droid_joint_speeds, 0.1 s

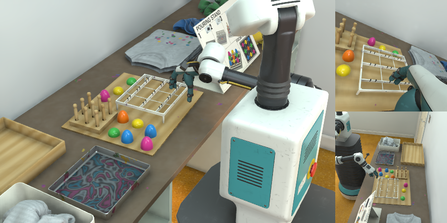R joints 3 59 109 37 -65 44, 484 -471 135, 11 8 -99, 92 -38 8, 82, tips 15 -2 124, 24 95 125, 6 95 125, -10 40 66, -21 39 60. Torso joints 340. Base. Camera -240 797 1025, 44 -71 -56, -85 -53 0

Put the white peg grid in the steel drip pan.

[0.01, -0.01, -0.01, 0.00, 0.00, -0.02, 0.15, 0.000, 0.000, 0.000, 0.000, 0.000, 0.000, 0.000, 0.000, 0.000, 0.000, 0.000, 0.000, 0.000, 0.000, 0.000, 0.000, -0.034, -0.164, 0.24]
